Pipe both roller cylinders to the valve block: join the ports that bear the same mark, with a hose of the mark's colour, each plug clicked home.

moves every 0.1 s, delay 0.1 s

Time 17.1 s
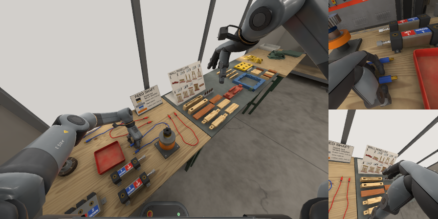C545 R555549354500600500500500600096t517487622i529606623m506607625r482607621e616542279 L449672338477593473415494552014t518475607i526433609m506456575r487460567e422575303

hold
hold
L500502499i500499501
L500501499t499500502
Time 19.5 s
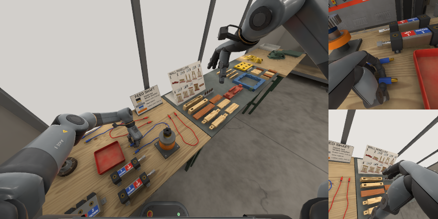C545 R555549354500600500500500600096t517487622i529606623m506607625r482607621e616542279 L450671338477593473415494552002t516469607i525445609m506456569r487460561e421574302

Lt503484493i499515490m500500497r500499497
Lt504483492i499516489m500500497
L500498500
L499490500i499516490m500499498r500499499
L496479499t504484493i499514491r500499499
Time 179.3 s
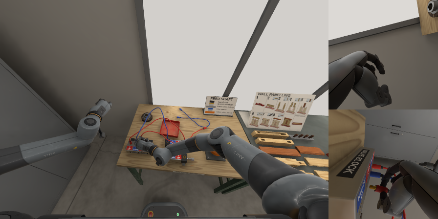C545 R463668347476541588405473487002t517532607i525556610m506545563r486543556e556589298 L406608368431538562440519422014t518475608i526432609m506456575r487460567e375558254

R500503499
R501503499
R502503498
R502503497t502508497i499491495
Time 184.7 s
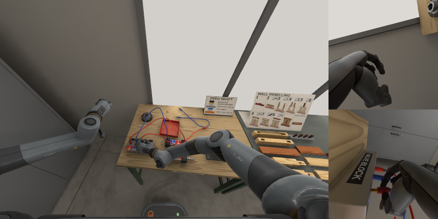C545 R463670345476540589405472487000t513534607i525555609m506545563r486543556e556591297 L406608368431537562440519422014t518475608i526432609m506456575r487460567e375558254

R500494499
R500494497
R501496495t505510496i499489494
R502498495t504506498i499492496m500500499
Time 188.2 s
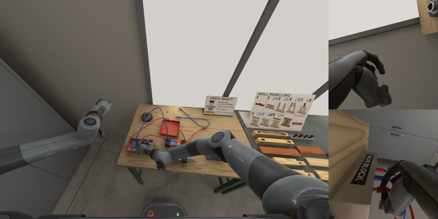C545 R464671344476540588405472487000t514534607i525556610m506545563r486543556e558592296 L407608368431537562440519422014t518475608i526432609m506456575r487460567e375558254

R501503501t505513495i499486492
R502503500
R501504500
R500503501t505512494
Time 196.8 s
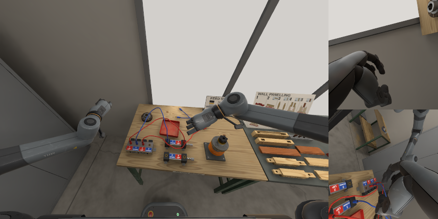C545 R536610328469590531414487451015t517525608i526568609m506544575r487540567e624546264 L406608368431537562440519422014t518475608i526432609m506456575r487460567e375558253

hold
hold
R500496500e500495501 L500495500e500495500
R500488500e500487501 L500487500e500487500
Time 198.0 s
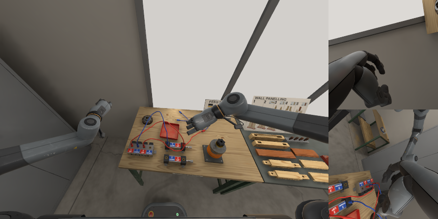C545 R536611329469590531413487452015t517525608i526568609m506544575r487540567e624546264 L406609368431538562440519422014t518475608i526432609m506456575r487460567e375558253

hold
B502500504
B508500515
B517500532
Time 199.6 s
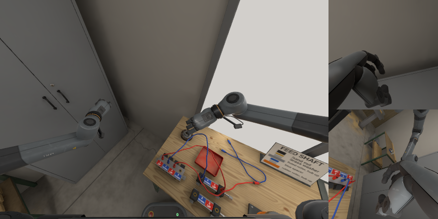C546 R536611328469590531414487451015t517525608i526568609m506544575r487540567e625547263 L406609367431538562440519422014t518475608i526432609m506456575r487460567e376557252

L503497497
hold
hold
hold
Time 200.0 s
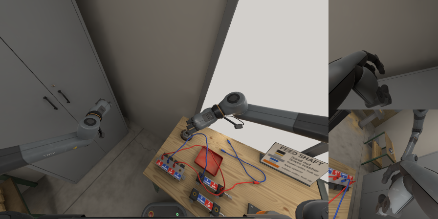C545 R536611329469590531413487452015t517525608i526568609m506544575r487540567e623546265 L406608368431537562440519422014t518475608i526432609m506456575r487460567e375558254

hold
hold
hold
hold
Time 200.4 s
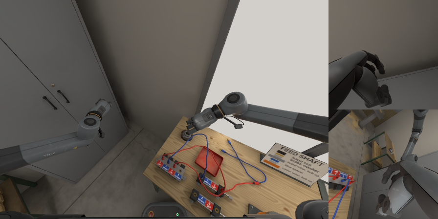C545 R536611329469590531413487452015t517525608i526568609m506544575r487540567e624546264 L406609367431538562440519422014t518475608i526432609m506456575r487460567e375558253

R514501494499498499500 B500500500
R529502488497496497500
R544504481495493495500
R555507477493489494500
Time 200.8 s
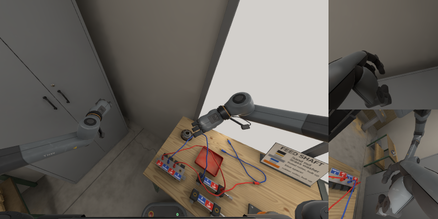C545 R545611325471592527415488448015t517525608i526568609m506544575r487540567e625544261 L406609367431538562440519422014t518475608i526432609m506456575r487460567e375558253

R559510475492487492500
R559513475492485490500
R557515476491483488500
R556517477491482486500
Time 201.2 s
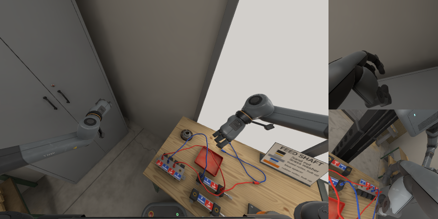C545 R570616314478597512426491433015t517525608i526568609m506544575r487540567e626539254 L406608368431537562440519422014t518475608i526432609m506456575r487460567e375558254

R555521477492482485500
R554526477492482484500
R551531477493483484500
R548536478495485484500
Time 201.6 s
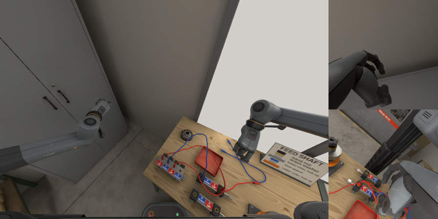C545 R594626303498600497445497417015t517525608i526568609m506544575r487540567e627540254 L406608367431538562440519422014t518475608i526432609m506456575r487460567e375558253

R545541480496486485500
R543545482497488486500
R540548483498491487500e498514508
R538550484499494487500
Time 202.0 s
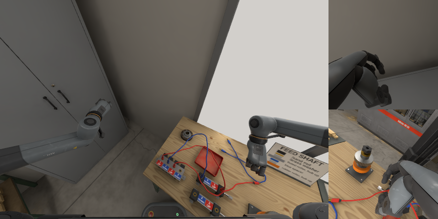C545 R614645294520598493461501408015t517525608i526568609m506544575r487540567e627545256 L406608367431538562440519422014t518475608i526432609m506456575r487460567e375558253

R536553486499496489500
R533556487499498491500
R528558489500500494500
R522558491
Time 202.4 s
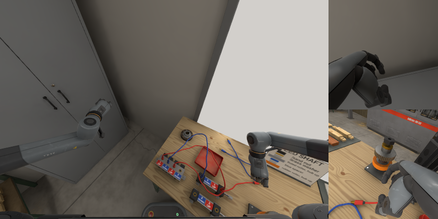C545 R630668288534594492465505406015t517525608i526568609m506544575r487540567e625556261 L406608367431538562440519422014t518475608i526432609m506456575r487460567e375558253

R514549493
R507536496
R503519498
R500506500
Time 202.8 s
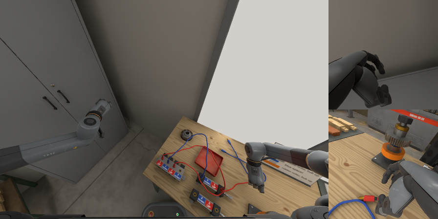C545 R636686286535593492465505406015t517525608i526568609m506544575r487540567e620572265 L406608367431538562440519422014t518475608i526432609m506456575r487460567e375558253

R499501500
hold
R500501500500499500500
R499506501500497500500
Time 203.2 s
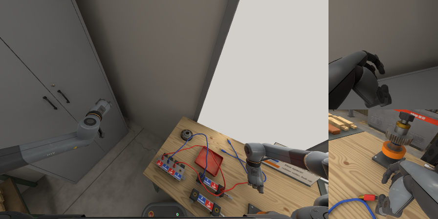C545 R636687286535593493465506406015t517525608i526568609m506544575r487540567e619573265 L406608367431537562440519422014t518475608i526432609m506456575r487460567e375558253

R497512502500496500500
R497518501500497500500
R497522501
R498520501
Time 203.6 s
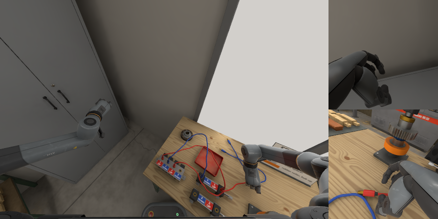C545 R635693286535593494470506405015t517525608i526568609m506544575r487540567e617577266 L406608367431538562440519422014t518475608i526432609m506456575r487460567e375558253

R499514501
R500507500
hold
hold
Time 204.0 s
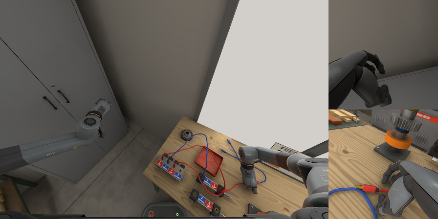C545 R634699287535593494470506405015t517525608i526568609m506544575r487540567e613583268 L406608367431538562440519422014t518475608i526432609m506456575r487460567e375558253

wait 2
R500501500
hold
R501501499
R504501499
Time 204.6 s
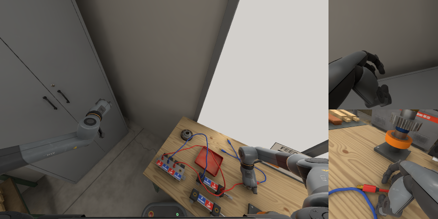C545 R634699287535593494470506405015t517525608i526568609m506544575r487540567e613583268 L406608367431537562440519422014t518475608i526432609m506456575r487460567e375558253

R508501500
R511500500
R512501500
R513501500
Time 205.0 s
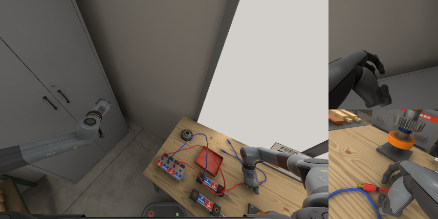C545 R638699286535593494470506405014t517525608i526568609m506544575r487540567e613584268 L406608367431538562440519422014t518475608i526432609m506456575r487460567e375558253

R511501500t500499500
R509501500
R503501500
R498500500
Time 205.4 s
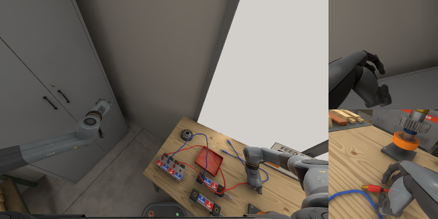C545 R642699287535593495470506405014t517525607i526568609m506544575r487540567e612585268 L406608368431538562440519422014t518475608i526432609m506456575r487460567e375558253

R496501500
hold
hold
hold
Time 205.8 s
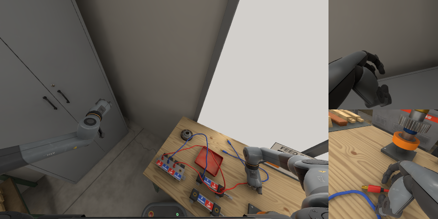C545 R641699287535593495470506405015t518525607i526568609m506544575r487540567e612585267 L406608367431537562440519422014t518475608i526432609m506456575r487460567e375558253

hold
Ri500499500
R500500500
R504500500
R508499500
R510499500
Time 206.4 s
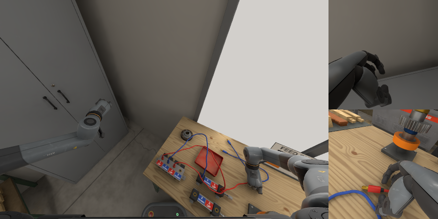C545 R642699287535593495470506405014t517525607i526567609m506544575r487540567e612585267 L406608367431538562440519422014t518475608i526432609m506456575r487460567e375558253

R509500500i500501500
R506500500
hold
hold
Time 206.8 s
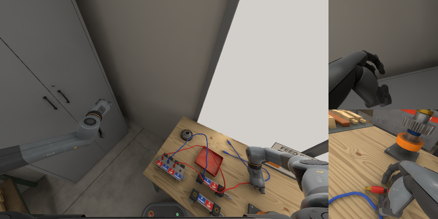C545 R645699287535593495470506405015t517525608i526568609m506544575r487540567e611586268 L406608367431537562440519422014t518475608i526432609m506456575r487460567e375558253

hold
R502499500
R504498501
R508498501
R509500501
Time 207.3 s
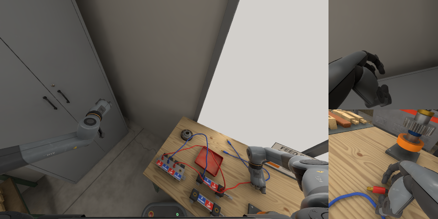C545 R647698287535593495470506405015t517525608i526568609m506544575r487540567e611586268 L406608367431537562440519422014t518475608i526432609m506456575r487460567e375558253

R506501500
R502502500
hold
hold
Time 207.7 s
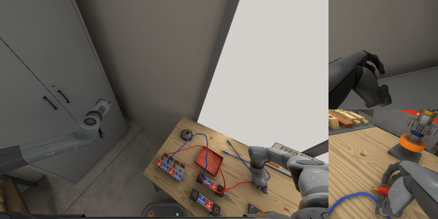C545 R649699287535593495470506405015t517525608i526568609m506544575r487540567e610587268 L406608367431538562440519422014t518475608i526432609m506456575r487460567e375558253

hold
hold
Rt500501500
R498501501
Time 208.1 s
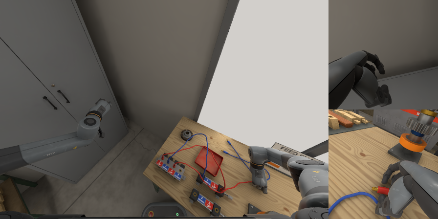C545 R649699287535593495470506405015t517525608i526568609m506544575r487540567e610587268 L406608367431537562440519422014t518475608i526432609m506456575r487460567e375558253

R496501501
R496501501
Rt499503500i500497500
Rt499504500i499495500
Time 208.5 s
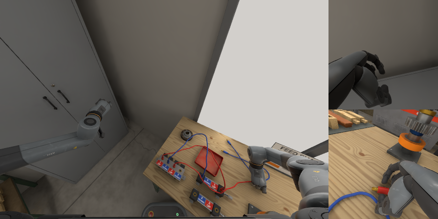C545 R648699288536593495470506405014t518525607i526568609m506544575r487540567e610587268 L406608367431537562440519422014t518475608i526432609m506456575r487460567e375558253

R499500500t499504500
Ri499495500
Rt499503500i499495500
Ri499495500
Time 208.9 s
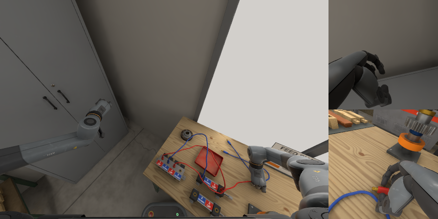C545 R648699288535593495470506405009t518528608i525562609m506544575r487540567e610587268 L406608367431538562440519422014t518475608i526432609m506456575r487460567e375558253

Rt499503500i499495500
Rt500504500i500495500
Ri500495500
Rt500503498i500497498
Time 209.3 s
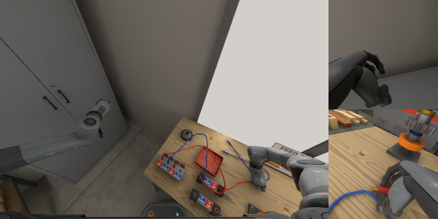C545 R648699288535593495470506405004t518530609i525557609m506544575r487540567e610587268 L406608367431538562440519422014t518475608i526432609m506456575r487460567e375558253

Rt501511495i499490494m500500497r500500497
Rt502517491i499485490
Rt502518491i499484490m500500497r500500497
Rm500500497r500500497
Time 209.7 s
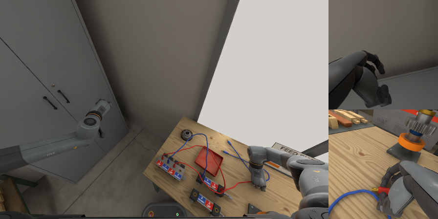C545 R648699288535593495470506405002t517531607i525555608m506544573r487540564e610587268 L406608367431538562440519422014t518475608i526432609m506456575r487460567e375558253

Rm500500497r500500497
Rt503518492m500500497r500500497
Rm500500497r500500497
hold
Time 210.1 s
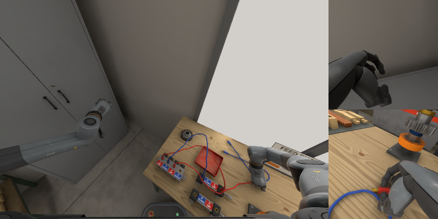C545 R648699288535593495470506405001t516532607i525555609m506544569r487540561e610587268 L406608367431537562440519422014t518475608i526432609m506456575r487460567e375558253

Ri499484490m500500497r500501497
hold
R500498500m500500497
R500488500i499484489m500500497r500501499
R501475501
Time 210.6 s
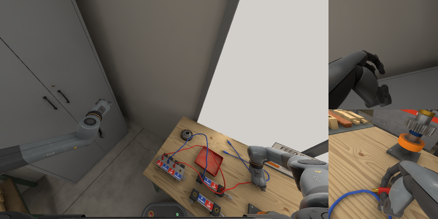C545 R647698287535593495470506405001t515532607i525554609m506544565r487541558e611587268 L406608367431537562440519422014t518475608i526432609m506456575r487460567e375558253

R504456503
R507440504
R509433505
R509433506
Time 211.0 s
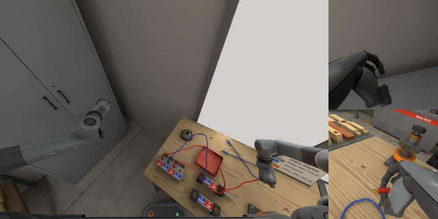C545 R649677288536593495470506405001t514532607i525554609m506544563r487542557e621570264 L406608367431537562440519422014t518475608i526432609m506456575r487460567e375558253

R504433508
R496434508499501501500
R487436508500506506500
R481440508500512512500
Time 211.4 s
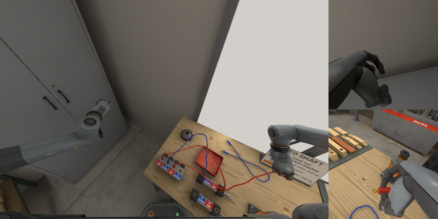C545 R649648291534594495469506405001t514532607i525554609m506544563r487542557e626549257 L406608367431537562440519422014t518475608i526432609m506456575r487460567e375558253

R478452507502516518500
R477466504503518521500
R476478499505520522500
R475485496507520522500
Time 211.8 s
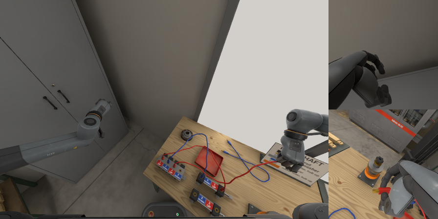C545 R639630293507600493447498415001t514532607i525554609m506544563r487542557e628539250 L406608367431537562440519422014t518475608i526432609m506456575r487460567e375558253

R473489492509520521500
R470492488510520520500
R468494485512520520500
R467495483514520519500
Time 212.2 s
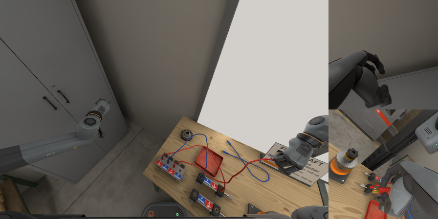C545 R625625290477597509426489434001t514532607i525554609m506544563r487542557e627532241 L406608367431537562440519422014t518475608i526432609m506456575r487460567e375558253

R468496482515521517500
R468497482516521516500
R468498482517521515500e490480479
R469500481518521514500
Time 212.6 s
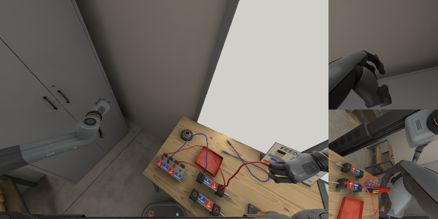C545 R610623283462584539413481455001t514532607i525554609m506544563r487542557e623520232 L406608367431537562440519422014t518475608i526432609m506456575r487460567e375558253

R469503481518521512500
R469507480518521510500
R468510480519522508500t506514494i499487492m500501500r500501499
R467514480519522506500t505509497i499491495m500501499
